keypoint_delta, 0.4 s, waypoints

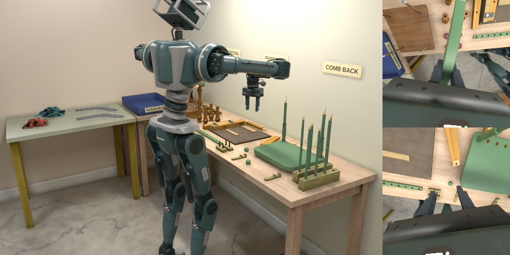R 332 527 1918, -1 100 -2, 78 0 -63, 50. L -75 420 2404, 1 100 0, 14 0 -99, 19. Base. Camera 765, -1 31 95, 100 3 0

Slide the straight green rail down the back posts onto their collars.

R440569552485500471513501530 L500499500497501519503501481 B500500500
